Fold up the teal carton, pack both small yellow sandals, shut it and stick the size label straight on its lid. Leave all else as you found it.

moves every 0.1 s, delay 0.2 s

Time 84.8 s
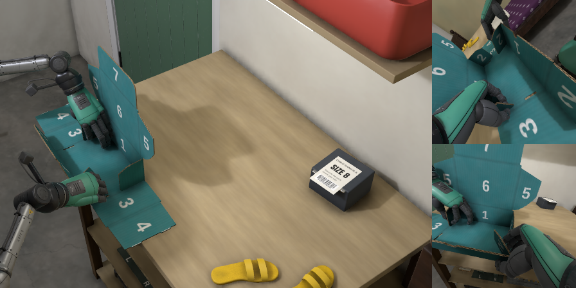C543 R420782511494585552590482540025t515525625i521569625m504560626r488564621l473568609e389742391 L411788568502599517441488580023t516459623i520447622m502396626r488393622l471395602e318735567

R497500507498493504500t501511498i500497499m500499498
R499500505498494504500t502517497i500494499m501497498l500497500
R501500504498495503500t502518496i500492499m501494498
R502500504498495503500t503512497i500495499
R502499504499496503500t502510498i500495499m500491497r500497500l500498500
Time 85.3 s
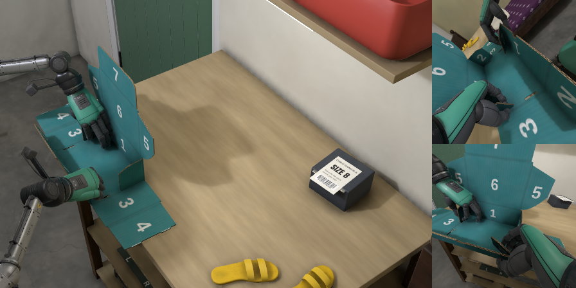C543 R418781513482586548586490551015t514531623i521565624m504559625r488559621l472561609e394739393 L411788568502599517441488580023t516459623i520447622m502396626r488393622l471395602e318735567

R502499503499497503500l500497500
Ri500497500m500493498r500497500l500497500
R501501501t503509497i500497499m501493497r500497500l500497500
R500501500t503510497m501492497r500497500l500497500
Ri500498500
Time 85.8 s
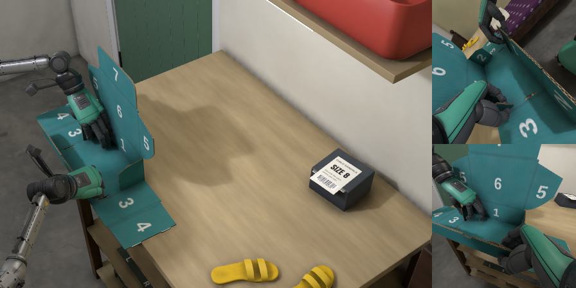C543 R418781514477586545583493555005t514536623i521557623m504555625r488556621l472557609e396737394 L411788568502599517441488580023t516459623i520447622m502396626r488393622l471395602e318735567

Rt503511497m500491496
Ri500497500m500490496r500498500
Rt503512496l500499500
R501501501500501500500t503510497m500492497
R500502498501502499500t501503499i500500499m500498499r500500499
R499502495502502497500t500499500i500501500m501501500r500501500l500501500
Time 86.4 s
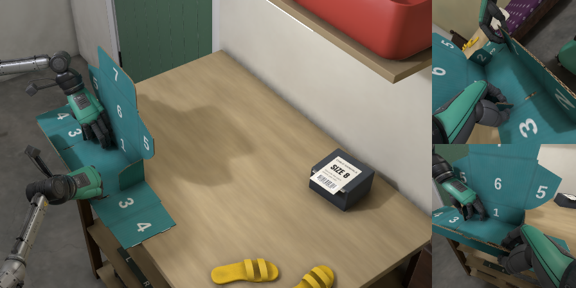C543 R417781514477586545583493555004t514536623i521556623m504554626r488554622l472555609e396737394 L411788568502599517441488580023t516459623i520447622m502396626r488393622l471395602e318735567

R499503493502502496500i500502500m501502499r500502500l500503500
R500503492502503496500t500499499i500503500m500502499r500502500l500503500
R502504492501503495500t500499499i500504500m500502499r500503500l500504500
R503504491501504494500t500495500i500507501m500506500r500507500l500507500
R504504491501504493500t501488501i500515502m500512499r501511499l500515500
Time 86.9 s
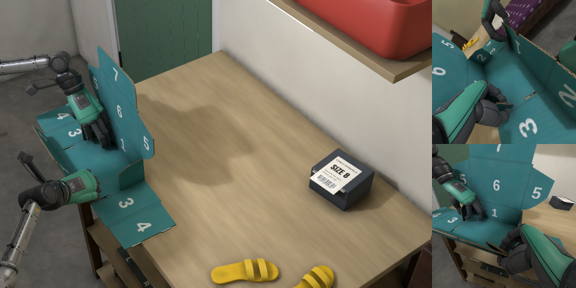C543 R417781510485586549585486551010t514533623i521558623m504558626r487556622l472557609e392738389 L411788568502599517441488580023t516459623i520447622m502396626r488393622l471395602e318735567

R503504491501504493500t501483501i500523502m500520500r500514500l500518500e490502491
R504504490500504491500t501482501i500528500m500520500r500516500l499519500
R504504487499504490500t500483500i499526498m500518500r500519500l500516500
R505505486498504489500t500483500i500516499m500516500r500522500l501514498
R506505485498505488500t500483500i500509501m500516500r500521500l502513496
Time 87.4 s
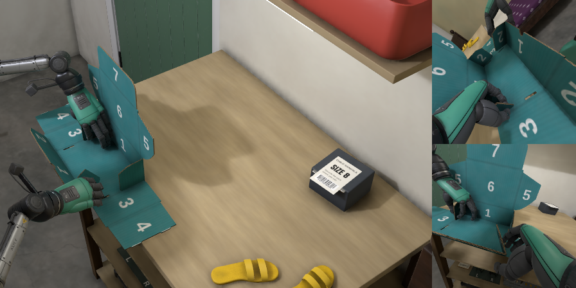C543 R418782505501586551585472545057t515513625i521589625m504581625r488576622l471581610e386739384 L411788568502599517441488580023t516459623i520447622m502396626r488393622l471395602e318736567

R508505482497505486500t500488500i500502502m500512500l501510496
R510506478497505484500r500507499l500507497e485500488
R512506476496506483500i500498500l499504498e485499489
R512506478497506483500r500501500e484501491
R510503488498505487500
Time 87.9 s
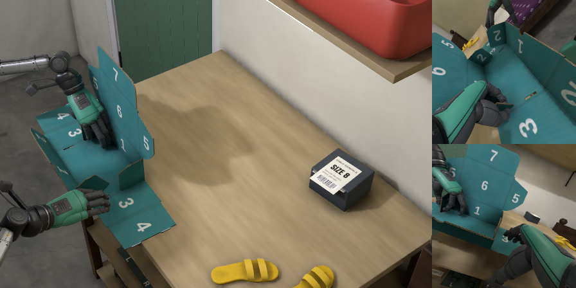C543 R423784494527584546579453539092t515493625i521601626m504600625r488600621l473599605e378739378 L411788568502599517441488580023t516459623i520447622m502396626r488393622l471395602e318736567

R508503497498504490500l500500501
R510501503498504489500
R512502505498505487500l501500500
R513506507499506485500l500501500
R512510508499507485500
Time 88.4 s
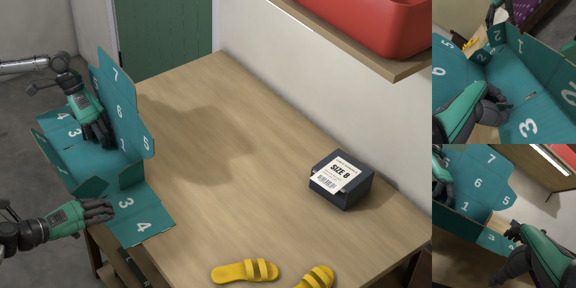C543 R428784489550577540570437534092t515493625i521600625m504600625r488601622l472599605e372744380 L411788568502599517441488580023t516459623i520447622m502396626r488393622l471395602e318736567

R510512508500506488500
R508511507500504492500
R505507505
hold
hold
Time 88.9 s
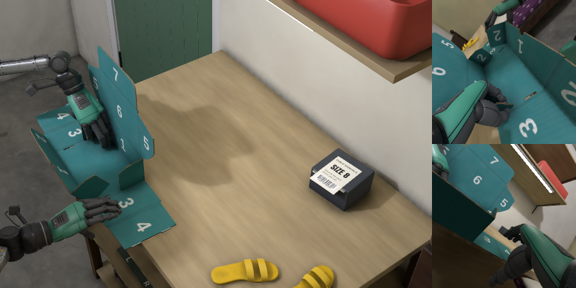C543 R433788492568565534558424528092t515493625i521600625m504600625r488601622l472600604e368752388 L411788568502599517441488580023t516459623i520447622m502396626r488393622l471395602e318736567

hold
hold
R506502504
R511501508
R518500512499500499500
R521498514
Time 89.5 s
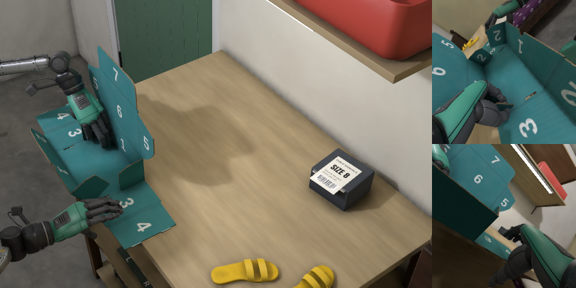C543 R435788493568565534558424528092t515493625i521600625m504600625r488601622l472600604e368753390 L411788568502599517441488580023t516459623i520447622m502396626r488393622l471395602e318736567

R518492512497500498500
R513485509494500496500
R506479507490500494500
R501475508488500492500e509497502
R497475511486500490500
